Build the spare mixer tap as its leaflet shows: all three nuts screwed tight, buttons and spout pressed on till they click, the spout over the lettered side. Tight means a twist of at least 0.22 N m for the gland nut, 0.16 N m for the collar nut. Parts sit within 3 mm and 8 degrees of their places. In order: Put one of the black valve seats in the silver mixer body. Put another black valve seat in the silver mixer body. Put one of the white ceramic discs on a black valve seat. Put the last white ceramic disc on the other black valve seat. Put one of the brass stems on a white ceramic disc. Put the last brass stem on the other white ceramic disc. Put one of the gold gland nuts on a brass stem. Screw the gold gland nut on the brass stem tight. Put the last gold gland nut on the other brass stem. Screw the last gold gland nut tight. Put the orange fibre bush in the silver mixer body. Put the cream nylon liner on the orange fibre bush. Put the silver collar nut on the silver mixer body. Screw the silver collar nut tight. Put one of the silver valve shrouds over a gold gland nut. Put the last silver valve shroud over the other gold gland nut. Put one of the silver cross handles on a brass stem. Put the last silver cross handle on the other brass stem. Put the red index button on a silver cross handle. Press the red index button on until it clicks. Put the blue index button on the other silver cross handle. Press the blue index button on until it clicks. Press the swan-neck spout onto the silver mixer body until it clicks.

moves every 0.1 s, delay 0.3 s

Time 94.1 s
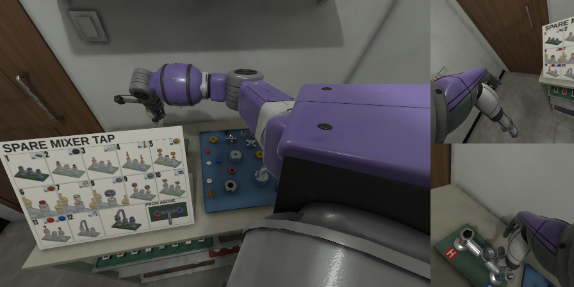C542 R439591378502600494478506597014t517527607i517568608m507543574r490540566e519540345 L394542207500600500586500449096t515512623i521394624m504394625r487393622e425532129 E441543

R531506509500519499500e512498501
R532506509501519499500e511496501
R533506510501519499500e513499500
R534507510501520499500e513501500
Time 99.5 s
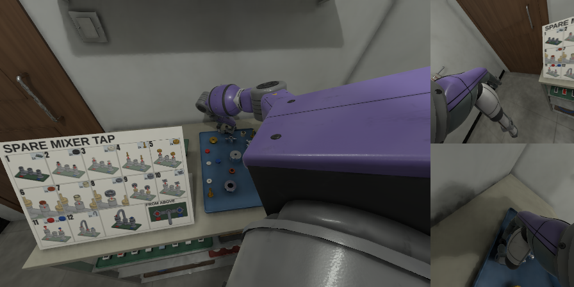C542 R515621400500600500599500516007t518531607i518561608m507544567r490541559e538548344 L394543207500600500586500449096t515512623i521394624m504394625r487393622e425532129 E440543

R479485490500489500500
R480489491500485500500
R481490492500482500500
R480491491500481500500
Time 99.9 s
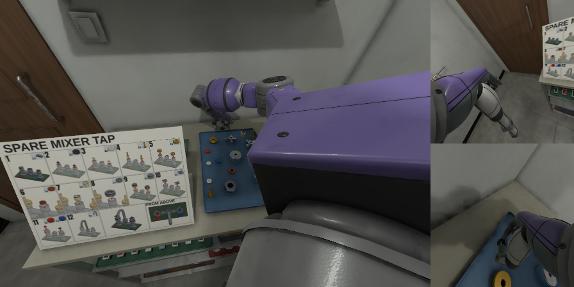C542 R508612397500600500596500528006t518531607i518561608m507544568r490541560e540544345 L394543207500600500586500449096t515512623i521394624m504394625r487393622e425532129 E440543

R478491490500481500500
R476490490500481500500
R475490489499482500500
R474490488499481500500
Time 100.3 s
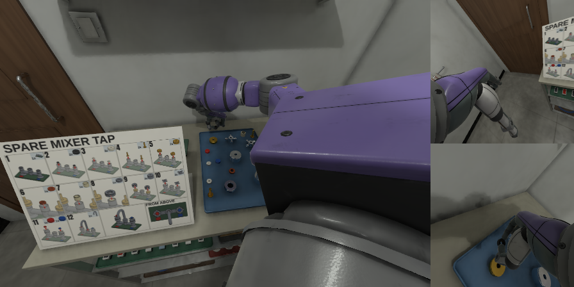C542 R500607393500600500586500551006t518531607i518561608m507544568r490541560e542543344 L394543207500600500586500449096t515512623i521394624m504394625r487393622e425532129 E440543

R472490487500481501500
R471490487500481501500e493495502
R471490487500482500500
R471490487500481500500
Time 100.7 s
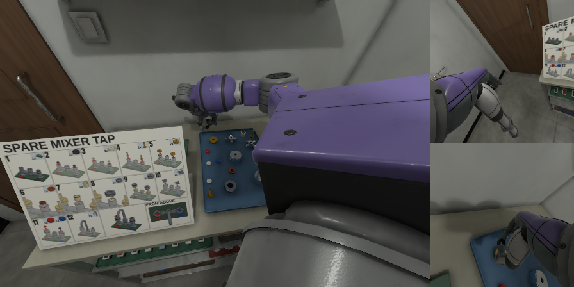C542 R489603388500600500569500573006t518531607i518561608m507544568r490541560e542542345 L394543207500600500586500449096t515512623i521394624m504394625r487393622e425532129 E440543

R473491488500481500500
R474492489500481500500
R476493490500482500500
R478494490500482501500
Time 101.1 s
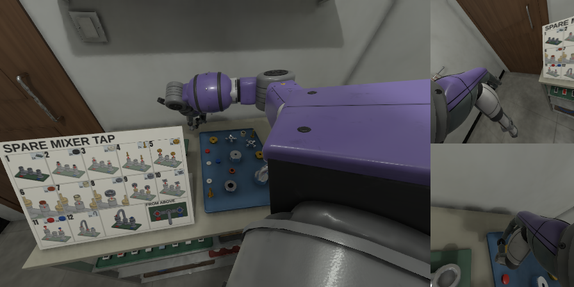C542 R477599383500600500547500588006t518531607i518561608m507544568r490541560e539541345 L394542207500600500586500449096t515512623i521394624m504394625r487393622e425532129 E441543

R480495491500481501500
R483496492500481500500
R480498491500483500500
R474500488500486500500
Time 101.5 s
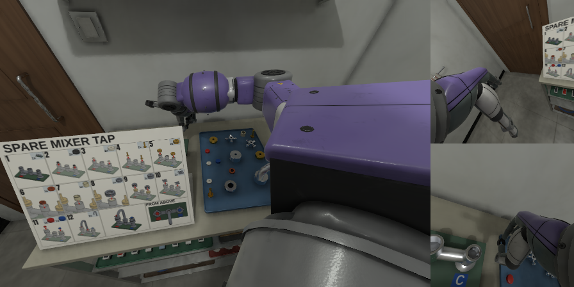C542 R468596379500600500522500597006t518531607i518561608m507544568r490541560e537540345 L394542207500600500586500449096t515512623i521394624m504394625r487393622e425532129 E441543

R474505489500489500500
R484511493500492500500
R494512497500495501500
R499507500
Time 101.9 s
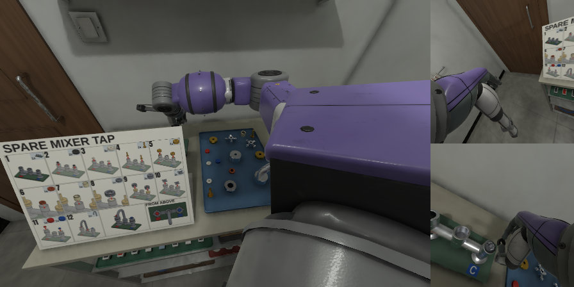C542 R457596374500600500498500600006t518531607i518561608m507544568r490541560e534541346 L394542207500600500586500449096t515512623i521394624m504394625r487393622e425532129 E440543

hold
R500501500
hold
hold
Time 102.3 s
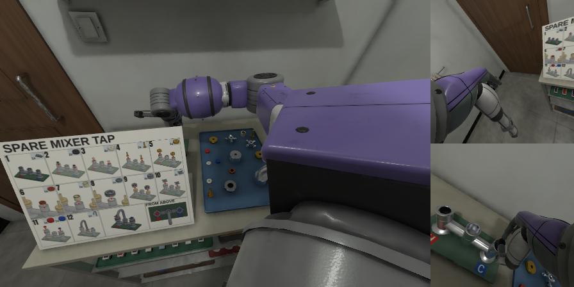C542 R455599373499600500493499600006t518531607i518561608m507544568r490541560e533542345 L394542207500600500586500449096t515512623i521394624m504394625r487393622e425532129 E440543

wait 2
R501501500498500497500
R502502500497500495500
R501503500498500495500
R501504500499500497500
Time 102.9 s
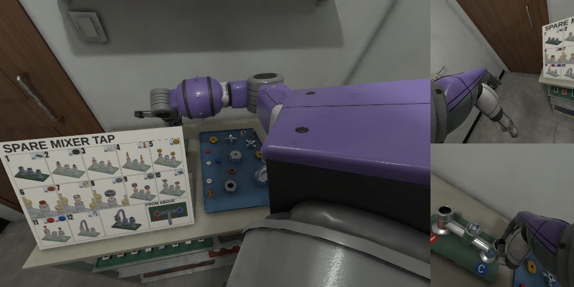C542 R456599373500600500493500600006t518531607i518561608m507544568r490541560e533542345 L394542207500600500586500449096t515512623i521394624m504394625r487393622e425532129 E440543

R501505500
R501505500i500498499
R500504500t500501500i500499500
Rt500499500i500501500
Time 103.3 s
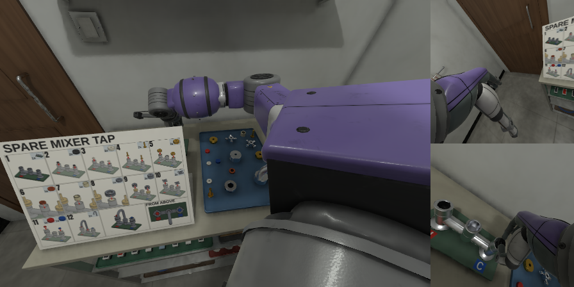C542 R456601373505600497494503600006t518531607i518561608m507544568r490541560e531543346 L394542207500600500586500449096t515512623i521394624m504394625r487393622e425532129 E441543

Rt500498500i500502501
Rt500498500i500503501
Rt499497500i499504501
Rt500497500i499505501
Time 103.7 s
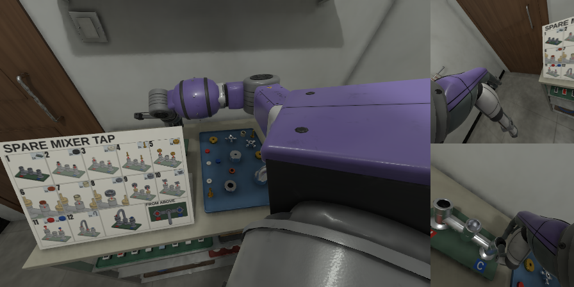C542 R456602373505600498494503600007t518531607i518560607m507544568r490541560e531543346 L394542207500600500586500449096t515512623i521394624m504394625r487393622e425532129 E440543

Rt500498500i499506502
hold
R500500500i499505502
R500499500t500501500e500497500
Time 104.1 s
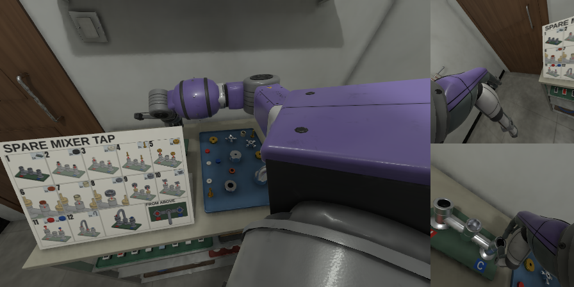C542 R456602373505600498494503600011t517527607i518563607m507544568r490541560e531543346 L394542207500600500586500449096t515512623i521394624m504394625r487393622e425532129 E440543

Re500494501
R500498500i500499500m500500502r500499502
R500499500m500500504r500499504
Rm500500504r500499504
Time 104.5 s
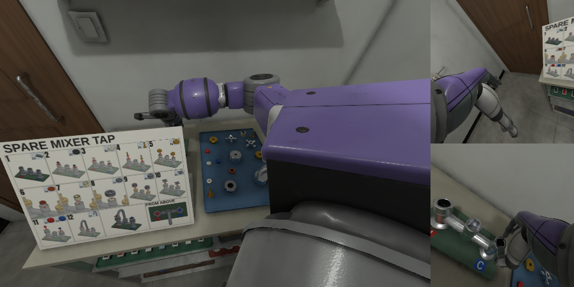C542 R456602373505600497494503600014t518527607i517568608m507544568r490541560e531543345 L394543207500600500586500449096t515512623i521394624m504394625r487393622e425532129 E440543

Rm500500504r500500503
R500500500r500500502
Ri500499499
hold
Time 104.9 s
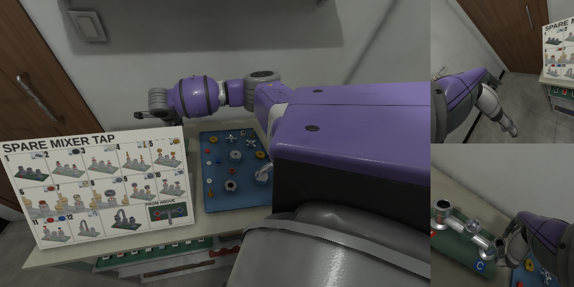C542 R456601373505600497494503600012t518528607i517567608m507544573r490540565e531541346 L394542207500600500586500449096t515512623i521394624m504394625r487393622e425532129 E440543

R500498500500499500500
R502489498
R507478495500497500500t500498500i500502500
R519472488500494501500
R530471480500491501500
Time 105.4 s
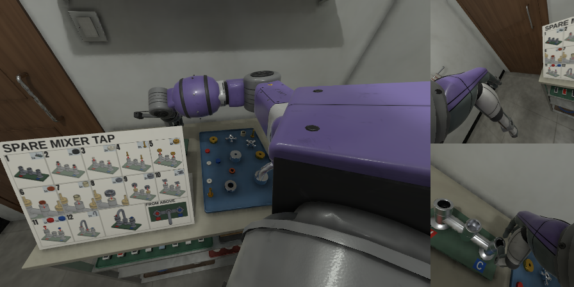C542 R457600373505600497493503600012t518528607i517566608m507544574r490540566e531541346 L394542207500600500586500449096t515512623i521394624m504394625r487393622e425532129 E440543

R538475475500491501500
R541481473500490501500
R543488472500490501500
R543495471499490501500
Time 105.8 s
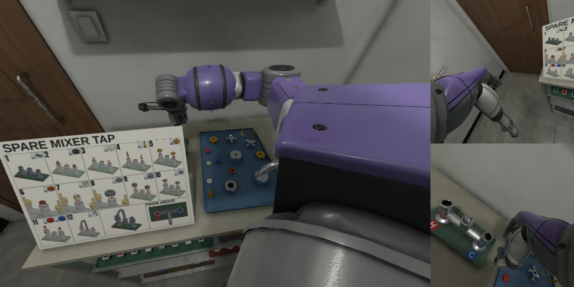C542 R467588366504600499482502598015t517526607i517568608m507544574r490540566e546536344 L394542207500600500586500449096t515512623i521394624m504394625r487393622e425532129 E440543

R540509473499490501500
R535524476499491501500
R527538482500491501500
R519546488500491501500
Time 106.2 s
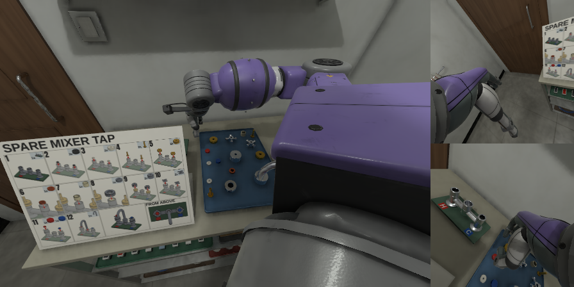C542 R483585356502600500470501595015t517526607i517568608m507544574r490540566e562533339 L394542207500600500586500449096t515512623i521394624m504394625r487393622e425532129 E441543

R511549493500491501500
R506545496500492501500
R503535498500495501500
R501523499500497500500
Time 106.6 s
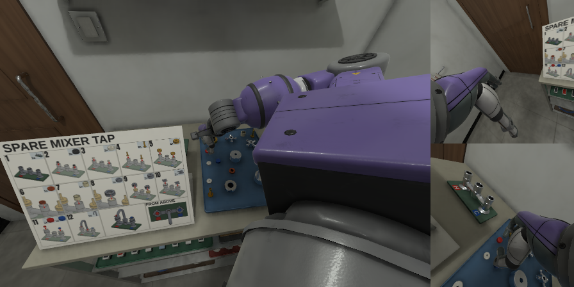C542 R493601349501600500458500591015t517526607i517568608m507544574r490540566e575529331 L394542207500600500586500449096t515512623i521394624m504394625r487393622e425532129 E440543

R500512500500499500500
hold
R500501500
hold
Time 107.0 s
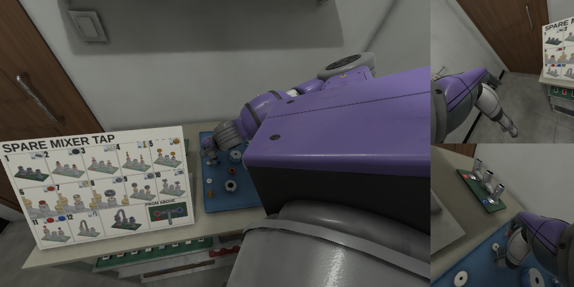C542 R494614348500600500451500587015t517526607i517568608m507544574r490540566e573531332 L394542207500600500586500449096t515512623i521394624m504394625r487393622e425532129 E440543

hold
R500506500
R499513500
R499516500
R500514500
R501511499
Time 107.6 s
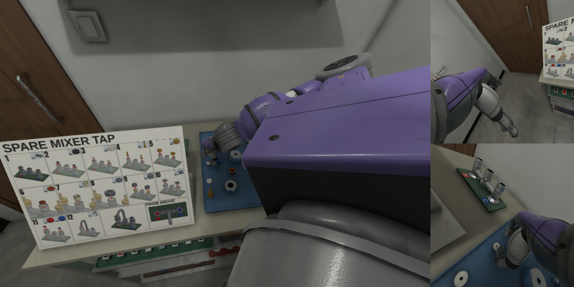C542 R494615348500600500452500588015t517526607i517568608m507544574r490540566e572531333 L394542207500600500586500449096t515512623i521394624m504394625r487393622e425532129 E440543

R500508500
hold
hold
hold
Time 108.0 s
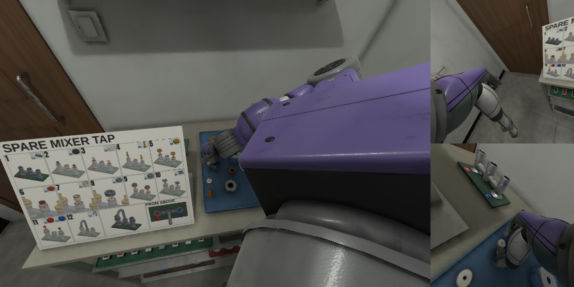C542 R494621348500600500452500587015t517526607i517568608m507544574r490540566e570533335 L394542207500600500586500449096t515512623i521394624m504394625r487393622e425532129 E440543

Rt500505500i500495500
hold
Ri501495500
Rt500502500i501495500
Ri501495500
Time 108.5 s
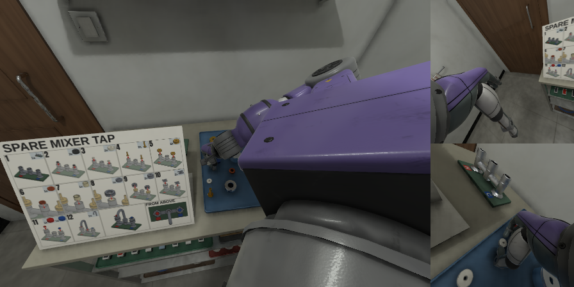C542 R493622348500600500452500588011t518529607i517565608m507544574r490540566e569533335 L394542207500600500586500449096t515512623i521394624m504394625r487393622e425532129 E440543

Rt500498499i500499499
Rt500501498i500498498m500500498r500500498
Rm500500497r500500497
Rt500504499i500497500m500500497r500500497
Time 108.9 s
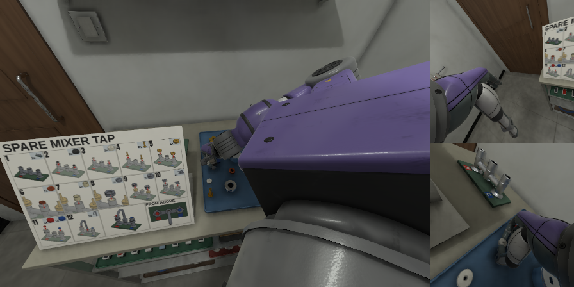C542 R493622348500600500452500588007t517531607i518561608m507544574r490540566e569533335 L394542207500600500586500449096t515512623i521394624m504394625r487393622e425532129 E440543

Ri500497499m500500497r500500497
Ri501496499m500500497r500500497
Rm500500497
Rm500500497r500501498
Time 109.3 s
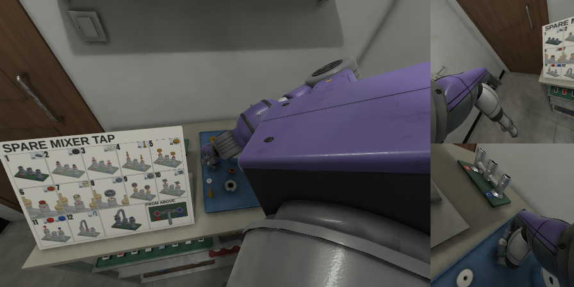C542 R493622348500600500452500588006t518531606i518561608m507544571r490540563e569533335 L394542207500600500586500449096t515512623i521394624m504394625r487393622e425532129 E440543

R500498500
R500494500
R500484500500499500500m500500499r500501499
R499470500500498500500e515492491
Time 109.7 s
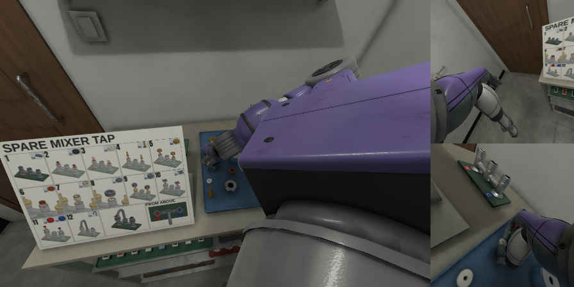C542 R493622348500600500452500588006t518532606i518561608m507544567r490540560e569533335 L394542207500600500586500449096t515512623i521394624m504394625r487393622e425532129 E440543

R497458501500496500500e519492487
R493449502500495500500e516491488
R487447505500495500500e510494493
R479447507499495500500
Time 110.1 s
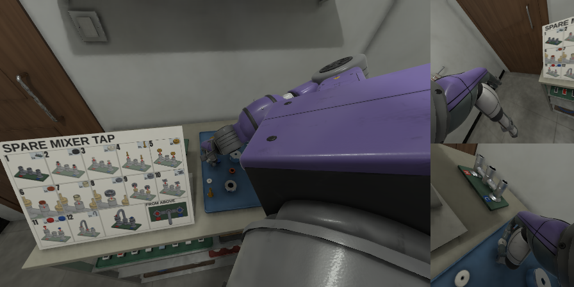C542 R493615348500600500450500587006t518532606i518561608m507544566r490542558e572531333 L394542207500600500586500449096t515512623i521394624m504394625r487393622e425532129 E441543

R469456510499495500500
R459465513500495500500
R451478515500495500500
R447489516500495500500
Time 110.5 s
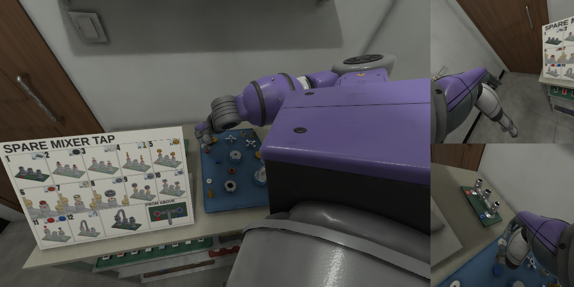C542 R487592351500600500444500583006t518532606i518561608m507544566r490542558e574530332 L394543207500600500586500449096t515512623i521394624m504394625r487393622e425532129 E441543

R445497517500494500500
R444503517500494500500
R444507518501494501500
R444510518501495501500e449510509
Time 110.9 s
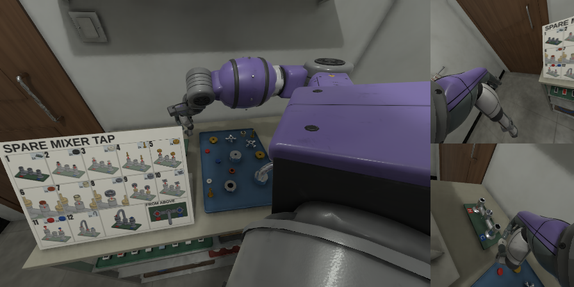C542 R469584356500600500439500579006t518532606i518561608m507544566r490542558e561533340 L394542207500600500586500449096t515512623i521394624m504394625r487393622e425532129 E440543

R445513518501495501500e449507506
R446514517501494500500
R449518516501494500500
R450521516501494501500
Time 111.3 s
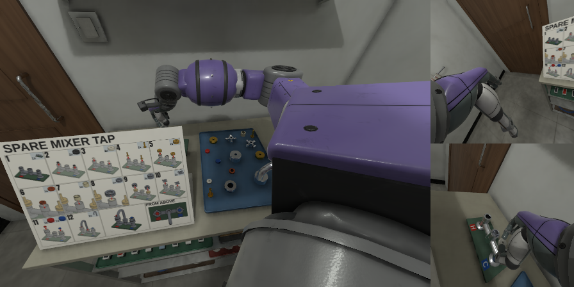C542 R446586363500600499432501573006t518532606i518561608m507544566r490542558e539538345 L394543207500600500586500449096t515512623i521394624m504394625r487393622e425532129 E441543

R463524513501496501500
R480523507
R493517503501499501500t501502499i501495497
R500510502
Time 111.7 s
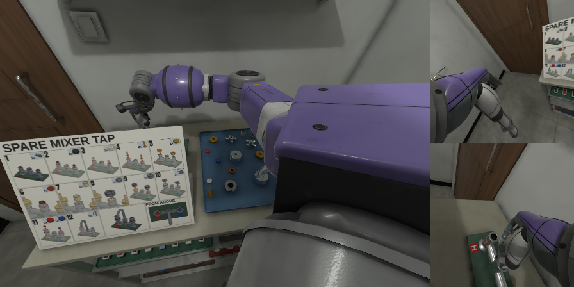C542 R425592369501600499426502567006t518532606i518561608m507544566r490542558e518542345 L394542207500600500586500449096t515512623i521394624m504394625r487393622e425532129 E440543

hold
hold
hold
hold
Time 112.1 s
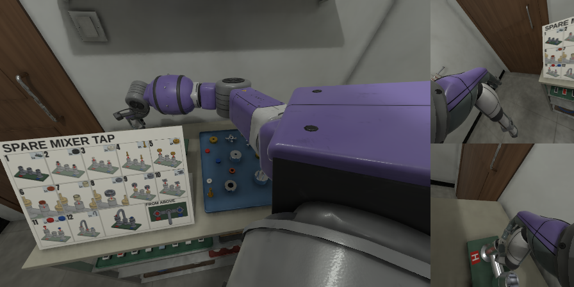C542 R419599371500600499424501565006t518532607i519561608m507544566r490542558e512545343 L394542207500600500586500449096t515512623i521394624m504394625r487393622e425532129 E440543

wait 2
R500502501
R499504502
R499506501
R500507500t499501499i500496498
